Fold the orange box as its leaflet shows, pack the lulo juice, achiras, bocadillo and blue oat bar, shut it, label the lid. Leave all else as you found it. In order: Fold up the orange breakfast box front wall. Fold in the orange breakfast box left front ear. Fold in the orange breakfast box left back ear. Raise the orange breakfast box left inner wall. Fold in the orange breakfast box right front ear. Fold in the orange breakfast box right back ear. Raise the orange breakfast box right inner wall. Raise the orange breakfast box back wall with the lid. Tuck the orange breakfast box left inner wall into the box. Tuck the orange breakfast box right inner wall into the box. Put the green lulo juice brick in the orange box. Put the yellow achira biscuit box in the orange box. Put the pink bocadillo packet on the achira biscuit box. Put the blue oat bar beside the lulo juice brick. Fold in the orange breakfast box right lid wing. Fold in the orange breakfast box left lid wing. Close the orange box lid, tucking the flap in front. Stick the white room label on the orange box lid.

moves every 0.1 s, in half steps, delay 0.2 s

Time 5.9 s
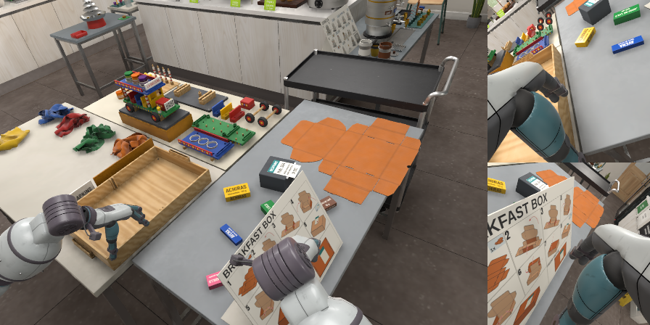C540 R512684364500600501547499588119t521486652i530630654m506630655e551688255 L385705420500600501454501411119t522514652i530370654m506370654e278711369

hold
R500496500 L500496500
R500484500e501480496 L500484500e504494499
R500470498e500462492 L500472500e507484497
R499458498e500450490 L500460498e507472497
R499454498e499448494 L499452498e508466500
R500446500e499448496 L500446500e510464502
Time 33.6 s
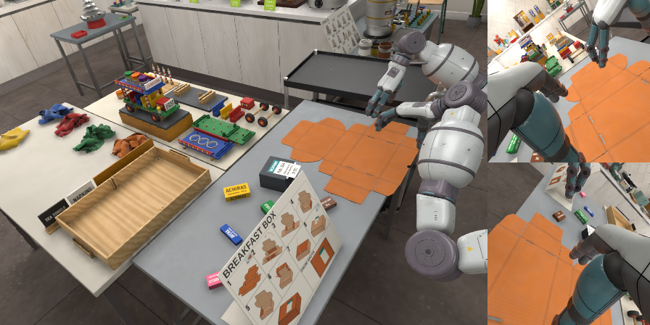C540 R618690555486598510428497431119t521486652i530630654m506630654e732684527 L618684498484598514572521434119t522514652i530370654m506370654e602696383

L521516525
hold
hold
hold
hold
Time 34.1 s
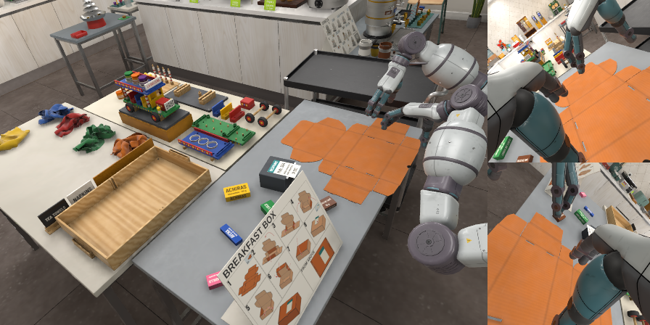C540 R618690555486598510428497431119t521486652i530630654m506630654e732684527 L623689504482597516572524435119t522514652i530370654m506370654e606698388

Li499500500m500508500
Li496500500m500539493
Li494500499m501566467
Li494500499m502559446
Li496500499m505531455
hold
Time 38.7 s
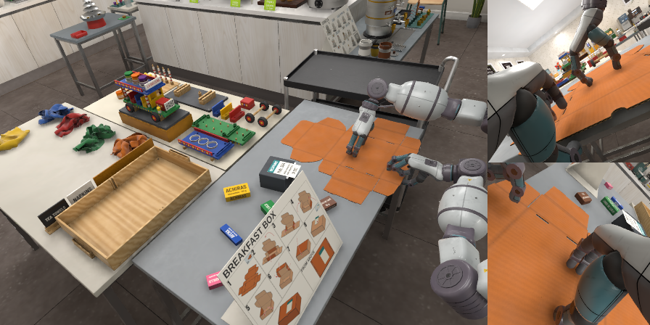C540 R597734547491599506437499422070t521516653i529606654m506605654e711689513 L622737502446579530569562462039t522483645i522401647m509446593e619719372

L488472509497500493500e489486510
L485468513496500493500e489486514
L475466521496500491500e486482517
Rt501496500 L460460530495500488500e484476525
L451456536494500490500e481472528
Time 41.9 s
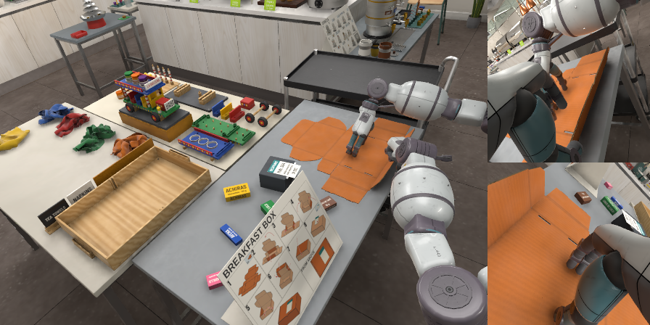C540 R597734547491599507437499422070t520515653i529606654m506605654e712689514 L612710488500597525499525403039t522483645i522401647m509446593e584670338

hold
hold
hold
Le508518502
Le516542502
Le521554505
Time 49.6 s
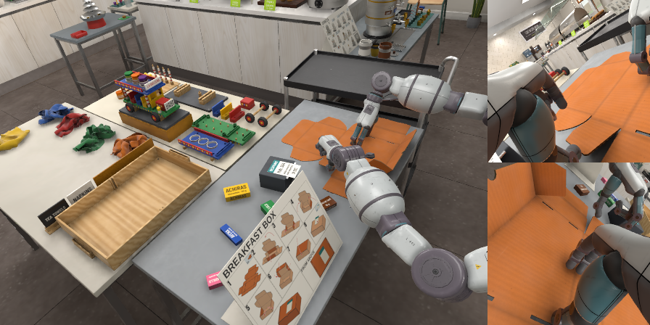C540 R605734560491599506435499424075t521509653i530604655m506606654e713684518 L556724522486590541526543413041t519485645i522401647m509446593e599697369

Rt498503500i500498500 Lt496502500
Rt498501500i499497500 L500500498t492503501
R499522496500498502500 L507492506500498498500t492503501
R498544491t499501500 L518478519503496497500
R500554490500496500500t500502500 L526466531
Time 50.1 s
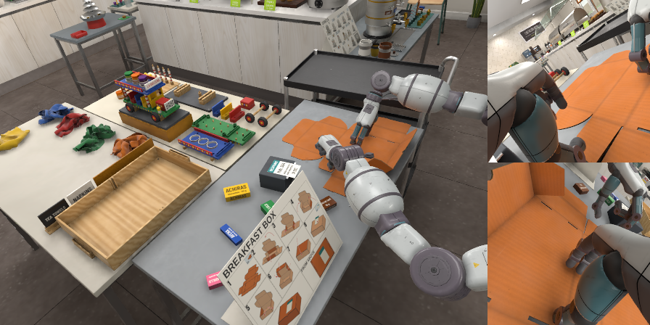C540 R605734561491599506435499424073t520512654i530606655m506606654e714684518 L556724524486590541526543414038t524482644i522401647m509446593e600698370

R499556494 L524472537
L503480521500500498500
Rt502506500i503504500 L472490489502500499500
L450508461506500501500
Rt502507500i503505501 L450540451510500502500
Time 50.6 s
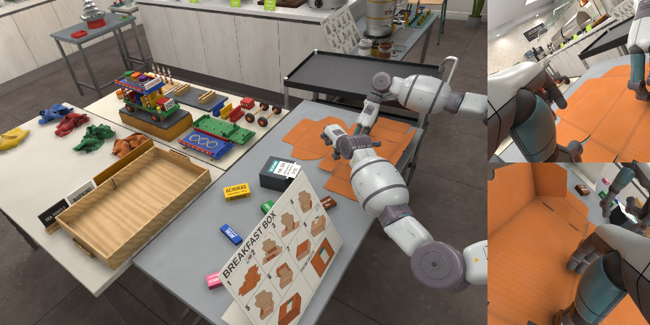C540 R605734560490599507436499423076t519508653i528602654m506606654e713685517 L561715528486589543528545415039t522483645i522401647m509446593e600697373

R500554498t503508500i503506501 L463568458512500503500
L478580478514500503500
Rt503509500i504507501 L489566493510500502500
Rt503509501i504507502 L494538501504500501500
Rt504510501i504508502
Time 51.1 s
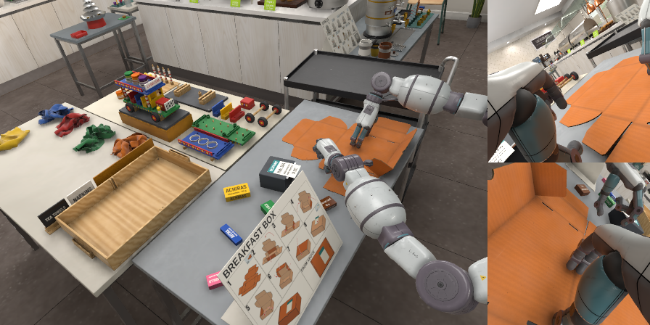C540 R605734560490599507436499423076t520508652i529603654m506606654e713685517 L553727518484584551527554420039t522483645i522401647m509446593e602703362

hold
hold
Rt504509501i504508500
Rt504510501i504509500 L495508505500500500500
L493510504
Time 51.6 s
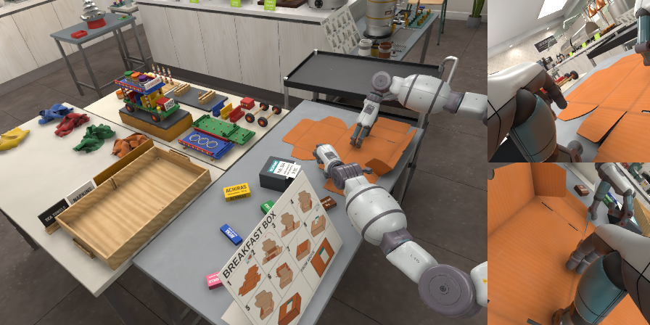C540 R605734561490599506436498423075t521509653i529603655m506606654e713684517 L552729518483584552526555421039t522483645i522401647m509446593e602703361

L492512506
Ri504510500
Rt504510500 L495508505
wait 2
Ri505510499 L495486505
L493454504
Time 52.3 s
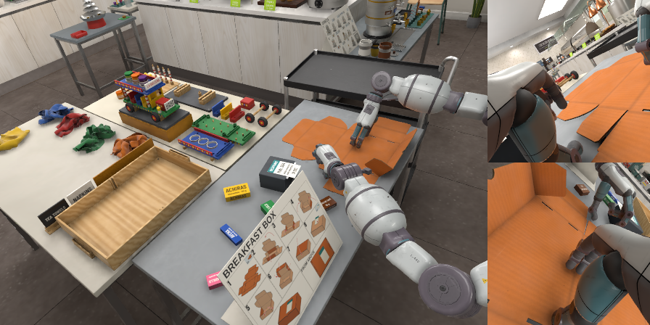C540 R605734561490599507436499423074t521510653i530604655m506606654e713684517 L552729518483583552526555421039t522483645i522401647m509446593e602703361

Rt504510500 L498466510491500496500
Ri503509500 L504518519479502493500e485474529
Rt505510500 L503548521479502493500e492482533
L497548514489500495500e500496518
Rt505510500i503509501 L497542505
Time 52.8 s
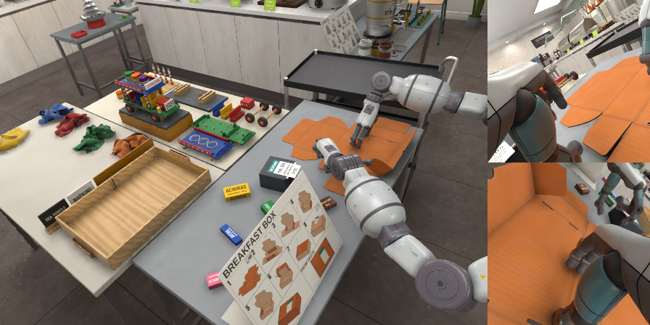C540 R605734561490599507436499423075t521510653i531606654m506606654e713684517 L553725520486588545527547416039t522483645i522401647m509446593e600699366

Rt505510500 L496540501
Ri502509501 L495530503
hold
Ri502509500 L495518505t500502501
hold
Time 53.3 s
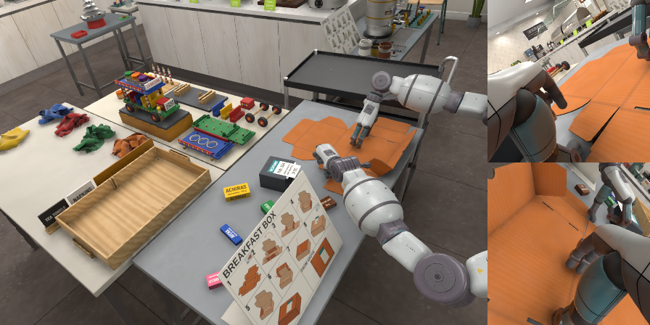C540 R605734561490599507436499423075t521510653i530606655m506606654e713684517 L553732520487590543528545415037t522481644i522401647m509446593e601700367

Lt501503502
Ri503508500 L498516510t501504502
L502516517
Rt506510500 L509516525t501505501
L514518530
L511512525
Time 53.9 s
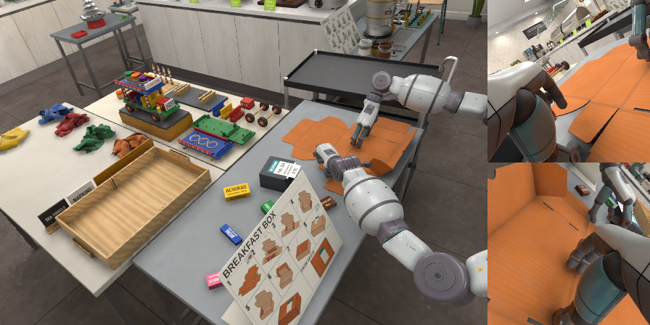C540 R605734561490599507437499423075t521510653i530606655m506606654e713684517 L554732521487590542528544415038t521482645i522401647m509446593e601700369

L506502518t506503501
Rt507511501 L502494517t509501501
L503486515t509500500
Rt506512500 L506480518t510498499
L509478523t511497499
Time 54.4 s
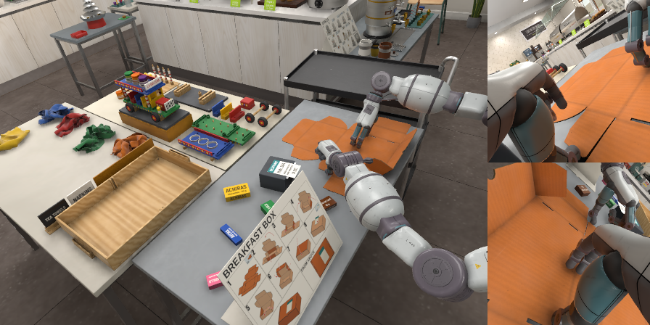C540 R605734561490599507437499423075t521510653i530605655m506606654e713684517 L556730524487590542527544414044t516488646i522401647m509446593e601700371

L514476528t513496499
L519476533t513495499
Rt507513500i502510499 L523480540t514494498
L528484548t515494498
L509490531
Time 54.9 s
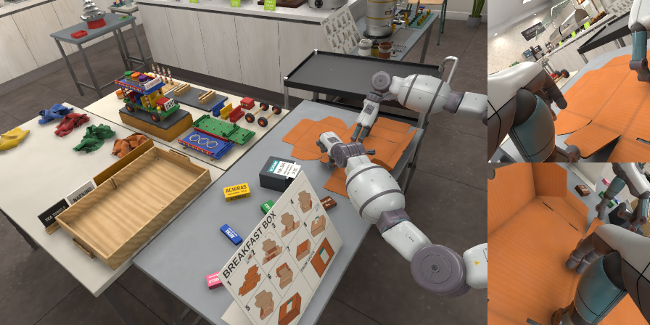C540 R605734561490599507437499423075t521509653i530605655m506606654e713684517 L558720527486590541526543414041t517485645i522401647m509446593e600697374

L472500496506498499500t512500500
L449512463510498502500t506501500
Ri502506501 L451540447512498503500t504502501
L466568459514500501500t495502501e507524446
Ri502506501 L478578478514500503500t490502501e515528462
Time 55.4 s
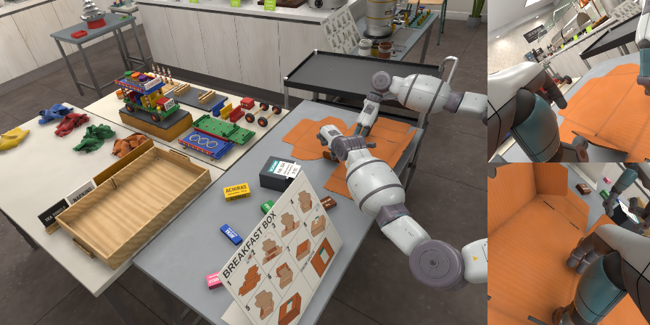C540 R605734561490599508437500423074t521512653i530608654m506606654e713684517 L556718526485588545527547416037t533481644i522401647m509446593e600698369

Rt507511500 L489562493510500502500t490501501e515524481
L494536501e508514492
Lt497500500e502504499
Rt505509500 L495508505500500500500
Rt504508501
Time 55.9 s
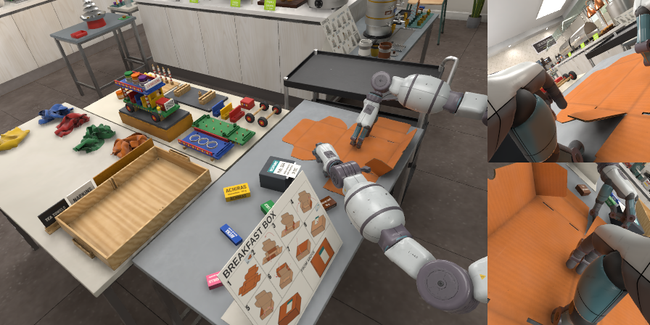C540 R605734561490599507437499423072t523513653i530605655m506606654e713684517 L552730521484584552526555420039t523483645i522401647m509446593e602703364

Rt503507501
Rt502505501 L500510510
Rt501504500 L508512520
Rt500504500i503509500 L514510528
Rt500503500 L517508533
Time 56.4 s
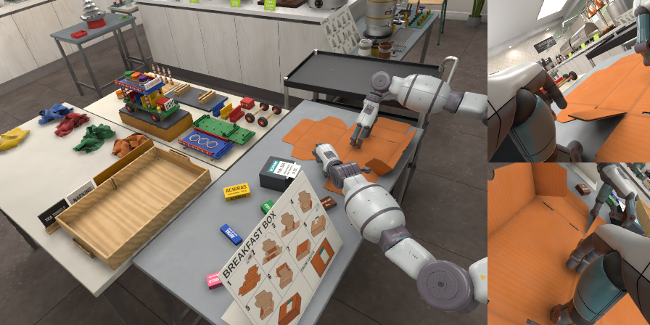C540 R605734560491599507436500423070t525514654i530604655m506606654e713684517 L553730521484583553525555421039t522483645i522401647m509446593e603703365

Rt499502500 L518494537
Rt498501500 L519474541
Ri503510500 L526462547
Rt497501500 L529466550
Rt497500500 L532480555
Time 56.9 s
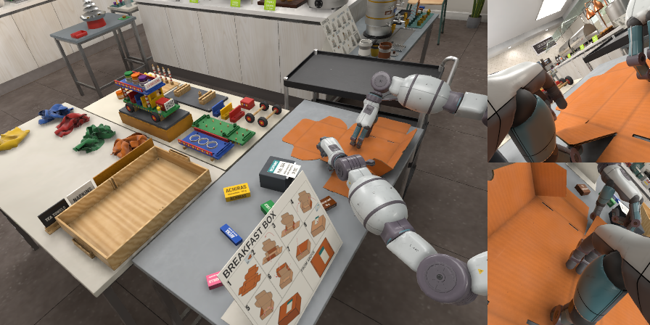C540 R605734560491599507436500423071t524514653i530604655m506606654e713685517 L559725530484583553525555421039t522483645i522401647m509446593e606705373

Ri503511500 L535496560t501500500
Rt496499500 L537516560498498500500e525506551
L533530559496498499500e525504551
Rt496498501 L527544552494500499500e526506547
Rt495499501m500499500 L521556542493500496500
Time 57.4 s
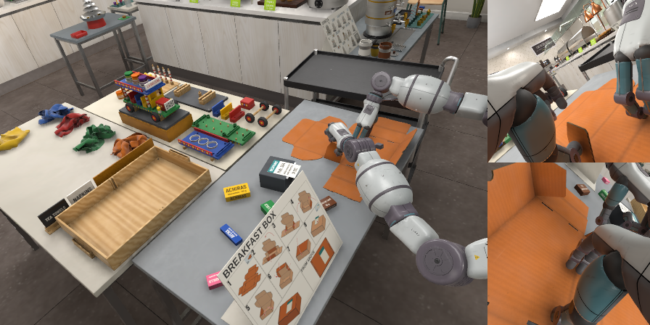C540 R605734560491599507436499423071t524513653i530604655m506606654e713684517 L570721543484584552526554420039t521483645i522401647m509446593e612706387

R500542498t495495501i503514500m500502500 L505530522495500497500
R502522500t495497500i503512500m500499500 L488484497t501500500
R509506488t495492499i503513499m500503500 L474440479
R524490469t496491499 L473416473
R543482440t500492499i500506499m500506500 L484422445498500500500
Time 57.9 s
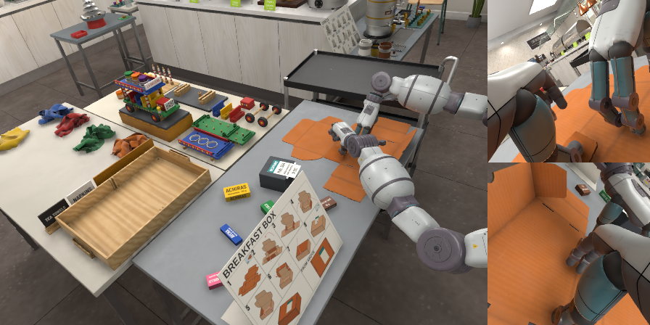C540 R605734560492599507436500423078t520512654i532615655m506606654e715686517 L572724548485586548527551418039t522483645i522401647m509446593e612705389

R560484418t503497500i498496500m500504500 L496450403496500499500
R555510423t503499500i497493500m500504500 L501478375495500497500
R530532452i498493501 L496486368495500497500e472500376
R510546482 L496492370495502497500
R501550494 L497494372495502497500
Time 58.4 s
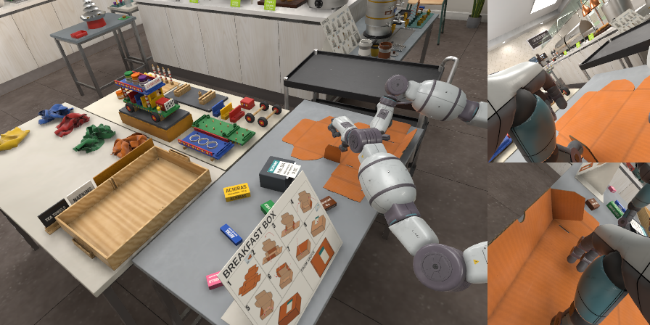C540 R617733544491599508437500423090t521503653i530615654m506612654e733702515 L569708526485587546527549417039t523483645i522401647m509446593e603703367

R502554499 L494510375495500497500
Rt501501501 L484538383493500496500
R500554502t503501501 L474576408
Rt504501501 L468606437
Ri502502500 L473610465
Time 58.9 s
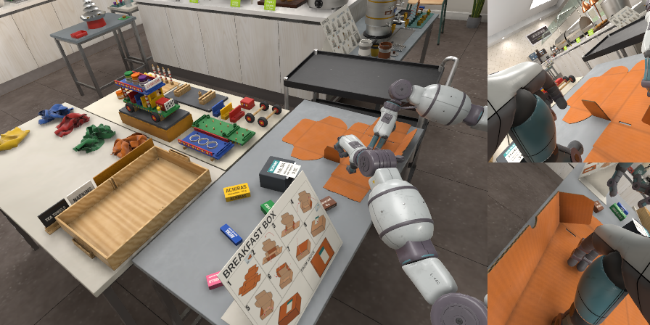C540 R617734542490599507436499423090t519502653i528612654m506613654e733702515 L568709491486589543528545415039t523483645i522401647m509446593e602701335

Rt504502501 L481586485
R501554502t505502501i503502500 L490564500
Rt505502501 L495554505
Ri503502501 L497540505
Rt505502501 Lt500501500
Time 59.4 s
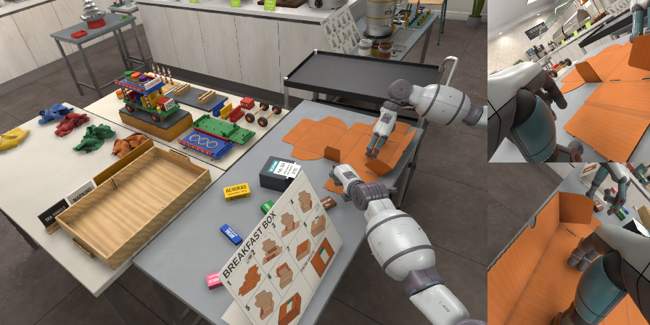C540 R617734542490599507437499423090t520502653i529612654m506613654e733702515 L563731484487589543528545415039t523483645i522401647m509446593e606705329

Ri503502501
Rt506502500 Lt500505502
Ri503503500
Rt503503500i501499500m500499500 L497516514t500506502
Rt502507501i501496500m500498500 L500516525t500507502
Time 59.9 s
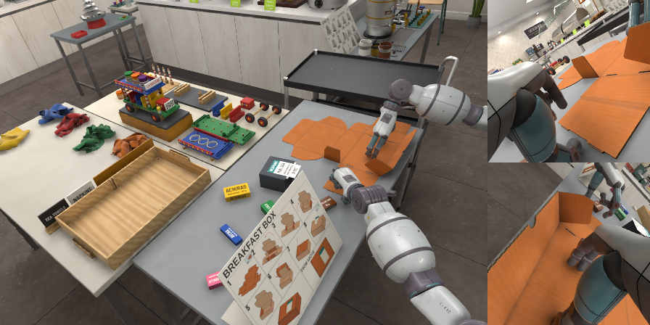C540 R617734542490599507436499423089t520503653i529612655m506613654e733702515 L564732484487590542528544415036t522480644i522401647m509446593e606705329

Rt502506501i501497500 L505516532
Rt502505501 L509516533t501506501
R500554502499498498500i501499501 L508510527t502506501
Rt503504501m500501500 L504502519t505505501
Rt502503501i501500501 L503492515t508503501
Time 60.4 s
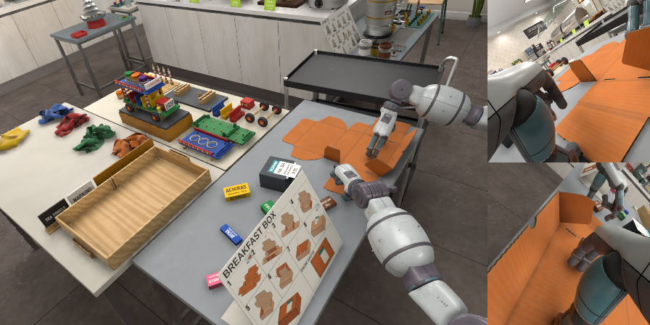C540 R617734542490599507437499423089t519502653i528612654m506611654e733702515 L565732488486590541527543414041t516485645i522401647m509446593e606707334

L503486515t509500500
R501554502 L507478516t511498500
L509476521t512497499
Rt502503500 L514474528t513496499e496500518
Ri502502500 L517474533t514495499
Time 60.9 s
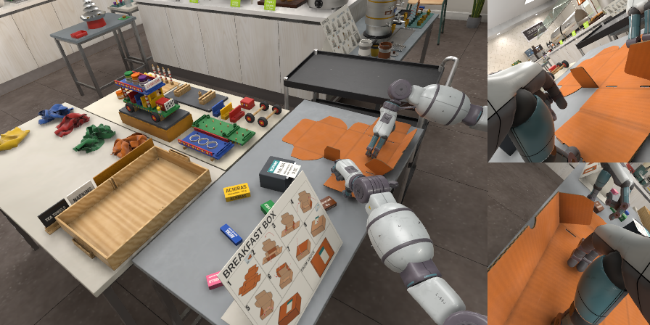C540 R617734542490599506437499422090t519501653i528611654m506612654e733702515 L566726490486590542527544414044t516488646i522401647m509446593e605706335

L523474542t515494499
L529478550t515494498
L530488554t516495498
L525502551t514497499
L507500530t508500500
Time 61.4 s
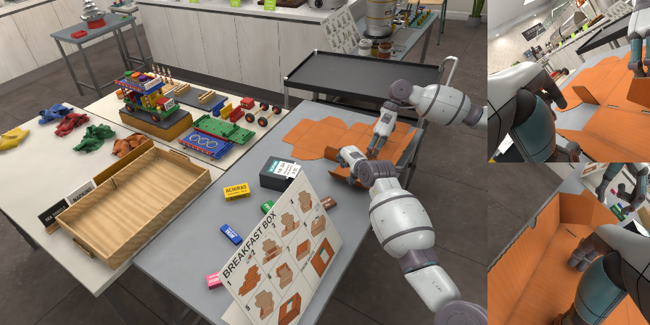C540 R617734542490599507437499423090t519501652i528611654m506612654e733702515 L572716497487590541527543414036t525480644i522401647m509446593e603705343

L483480504t502501500
L464488479t500501500
Rm500501500 L454510458504500501500t498500501
L453540448508500502500t497500501
L457558447510500502500t496500501
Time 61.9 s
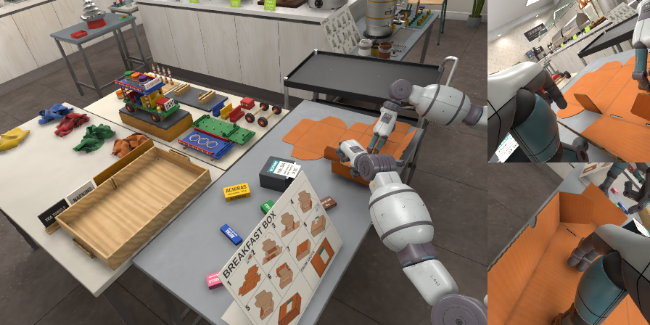C540 R617734542490599507437499423090t519502652i528612654m506612654e733702515 L568714495486589543527545415039t531483644i522401647m509446593e603704341

L466572461512498503500t495501501
L478580478514498503500t494501500
L491566494510500502500
L496534501
hold
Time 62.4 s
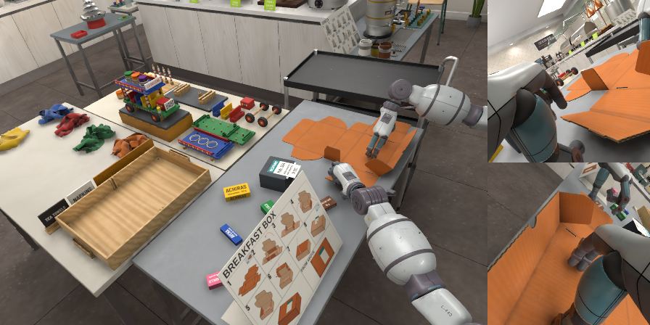C540 R617734542490599507437499423090t519502652i528612654m506613654e733702515 L562729485484584552526555421040t523483645i522401647m509446593e608708328

hold
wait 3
L496508507
hold
hold
L496506507
